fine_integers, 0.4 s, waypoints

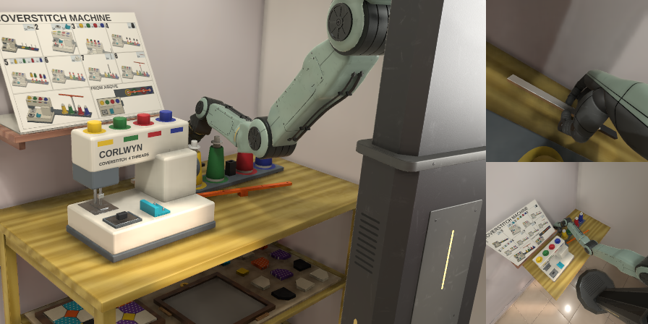R 814 44 16, -2 12 -99, 98 22 0, 4, tips 23 38 128, 25 69 131, 8 54 76, -13 51 67. Base. Camera -704 752 615, 80 -51 -31, -52 -85 6
81438,4413,1562,-19036,-23753,-1225,390,2254,3834,12842,2452,6905,13064,819,5363,7615,-1340,5124,6704,0,0,0

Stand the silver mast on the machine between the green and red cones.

79226,-4294,14549,-20876,-22222,-1135,21,2237,4197,12755,2531,6523,12859,821,5325,7634,-1337,5128,6693,11,0,2
